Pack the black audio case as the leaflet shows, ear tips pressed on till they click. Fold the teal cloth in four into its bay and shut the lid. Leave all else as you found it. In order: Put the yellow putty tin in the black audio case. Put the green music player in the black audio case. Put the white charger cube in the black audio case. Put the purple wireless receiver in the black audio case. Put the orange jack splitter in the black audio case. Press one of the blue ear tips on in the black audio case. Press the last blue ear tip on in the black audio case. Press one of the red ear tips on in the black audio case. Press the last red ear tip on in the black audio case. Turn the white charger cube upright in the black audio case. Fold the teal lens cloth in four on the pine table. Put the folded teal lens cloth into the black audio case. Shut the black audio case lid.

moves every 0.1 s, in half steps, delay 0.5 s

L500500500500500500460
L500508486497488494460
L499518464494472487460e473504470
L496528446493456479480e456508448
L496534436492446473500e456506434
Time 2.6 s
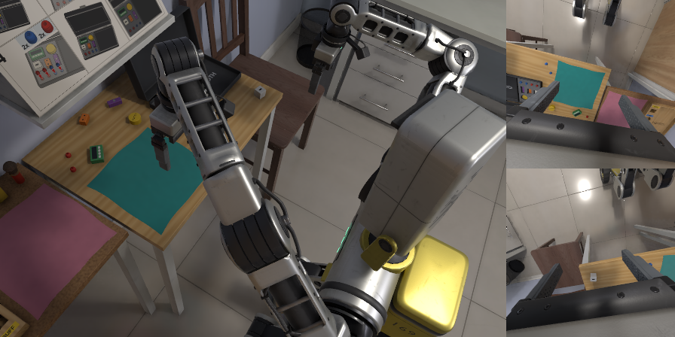C556 R564686448500600500452500412110e632647431 L481661366500600500452500412110e514628306

L498536430494444471500e456508422
L500536429498442470500e456514410
L498536430501442469500e459522399
L498536430503442469500e461532389
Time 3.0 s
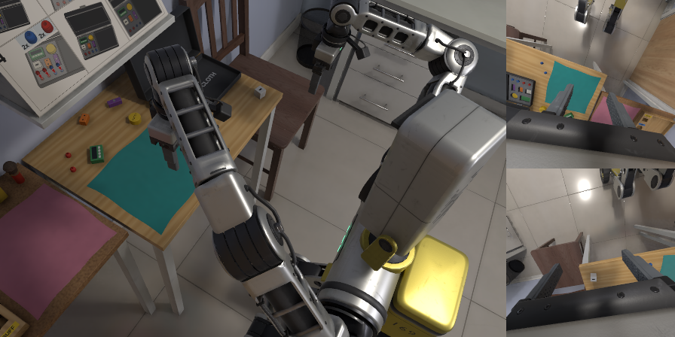C556 R564686448500600500452500412110e632647431 L481664359509600498470501405050e509629299

L498536430508442471500e466542380
L498536430510442472500e476554370
L497536428512442474500e488566366
L495536428517442475500e502578364
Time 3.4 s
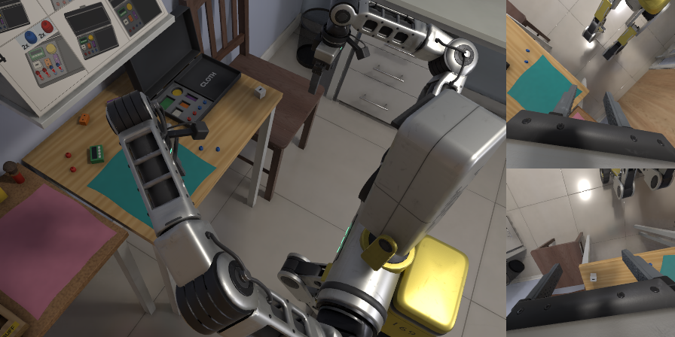C556 R564686448500600500452500412110e632647431 L480672343532595505513501401050e500632280

L495536428519442477500e520586366
L497536428521442479500e535600369
L498536430524442482500
L498536430526444484500
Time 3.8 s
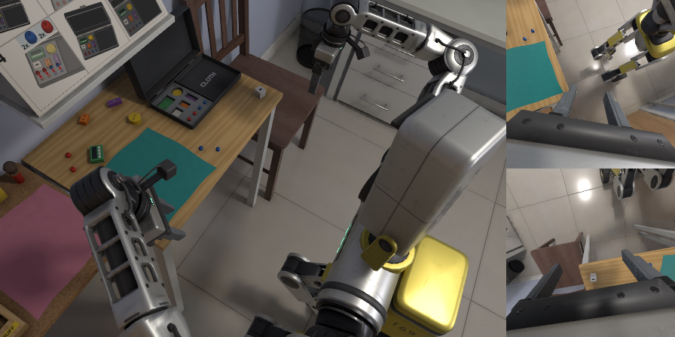C556 R564686448500600500452500412110e632647431 L480680328544585529554500416050e494643252

L499532439524450486500
L499526450519460491500
L497516468512474496500
hold
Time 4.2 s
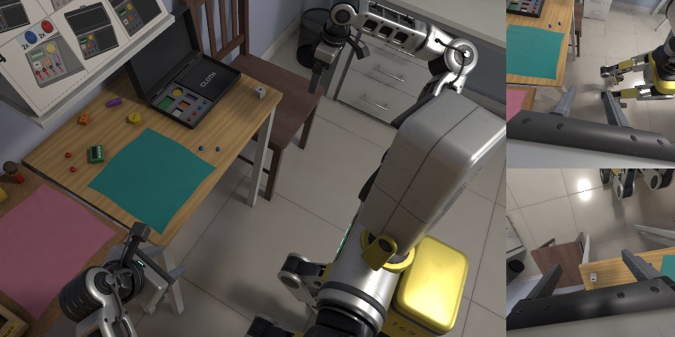C556 R564686448500600500452500412110e632647431 L479688312536571560585501448050e502665223

L500502498
hold
hold
hold
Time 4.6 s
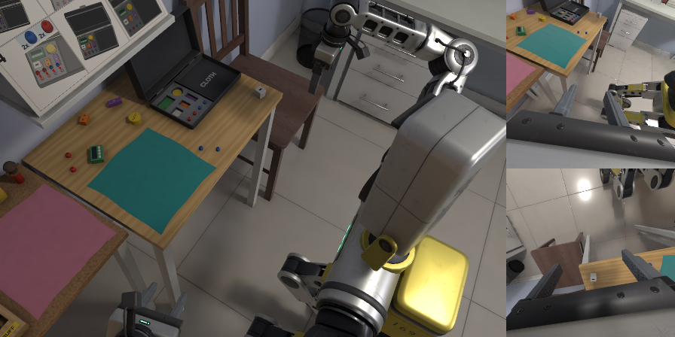C556 R564686448500600500452500412110e632647431 L479694302519559579597500476050e515686210

R498500500500500502500
R494500501499500506500
R488500500500502510500
R484498500500502514500e510506499
R480498499499502518500e514506496
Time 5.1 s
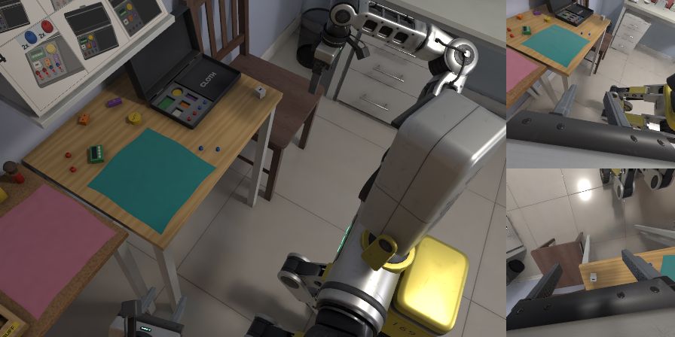C556 R564686448500600500452500412110e632647431 L479694301519559579597500477050e516687210

R476496500499502522500e516510498
R470494500498502527500e518514499
R465490499497504531500e518516501
R461486498497504535500e520520501
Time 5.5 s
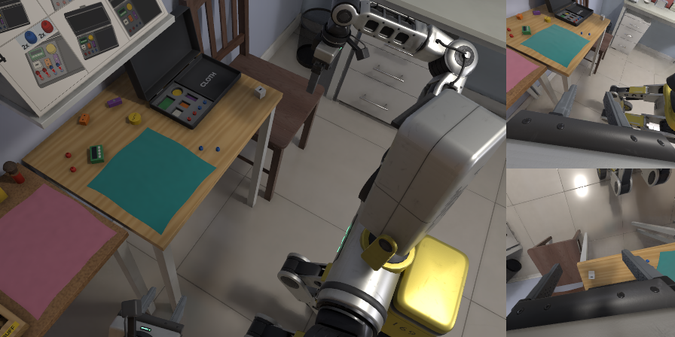C556 R562686448493600500451496413110e634648431 L479694301519559579597500477050e516687210

R457480496498504539500e520524501
R453474495496504541500e520526501
R451468495495504545500e519530503
R449460496495504547500e519530503
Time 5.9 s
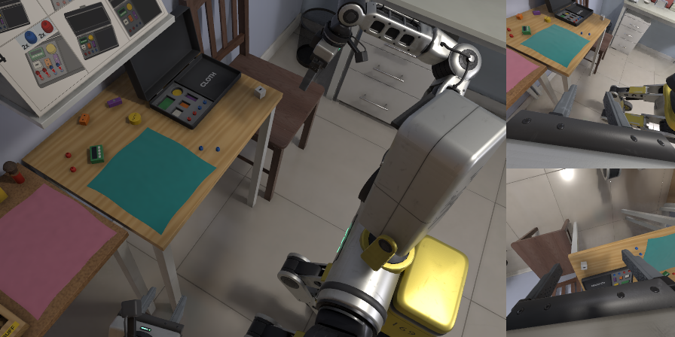C556 R556685448474596498451485414110e637651431 L479694301519559579597500477050e516687210

R449454496495506549500e517532504
R449448498496506551500e515534504
R452446501496506551500e511536506
R454444505496508551500e507536507
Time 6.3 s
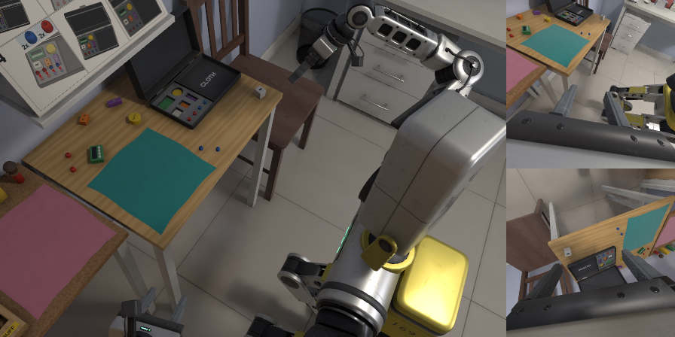C556 R545679447445584497456468416110e642656431 L479694301519559579597500477050e516687210

R456446507498508551500e505536507
R461448508499508551500
R465450509501510550500
R469452509505508550500e497530509
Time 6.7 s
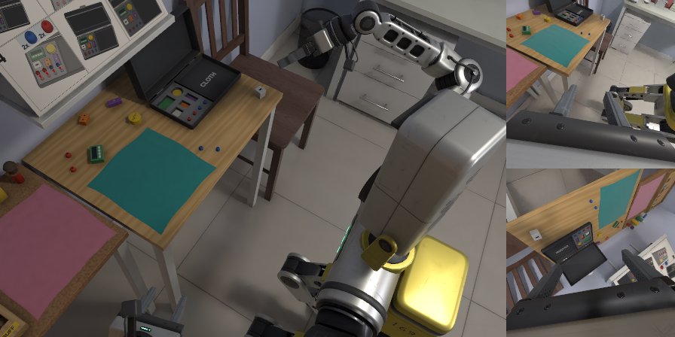C556 R534668447418557498468450419110e645663432 L479694301519559579597500477050e516687210

R473454506511506549500e494534511
R478456499519504548500e490532512
R484454490529502546500e490530512
R491454479539500545500e487522510
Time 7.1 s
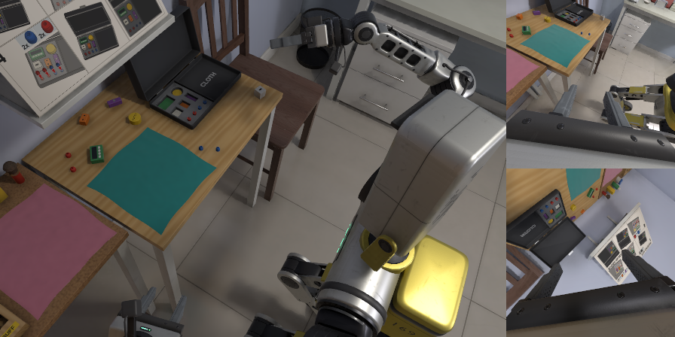C556 R526657449403523503484440422110e645670434 L479694301519559579597500477050e516687210

R496460470546500538500e485518510
R497466466551500529500e483518511
R499468464556500524500
R496476460558500522500
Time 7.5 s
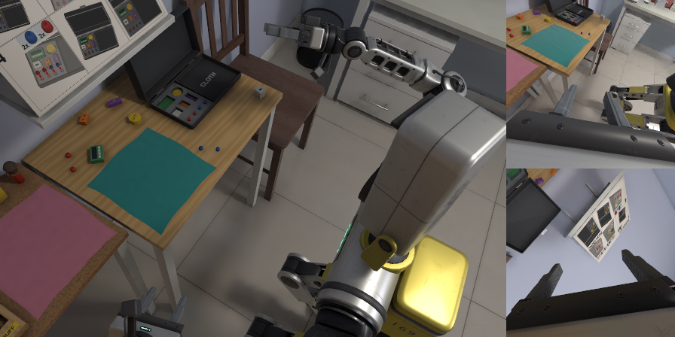C556 R521647448401486506502450414110e643678436 L479694301519559579597500477050e516687210

R493484456560502519500e479512511
R493488451563504517500
R490496447565502515500
R488504445565502513500
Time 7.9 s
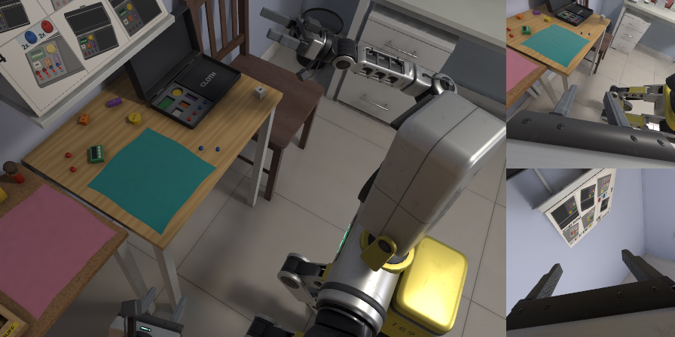C556 R520639441408462496510487401110e639681438 L479694301519559579597500477050e516687210

R487510443565500513500
R487518441564498511500
R485526444566498510500
R487532441566496508500
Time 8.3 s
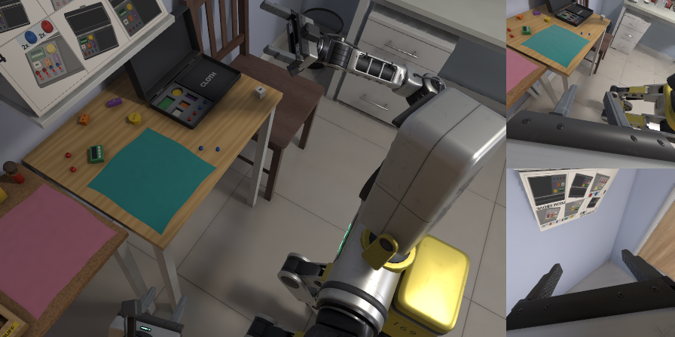C556 R518636430413456477507534406110e634685441 L479694301519559579597500477050e516686210

R489540439566494506500
R491548439567490504500
R495558440567484500500
R502566443566482494500
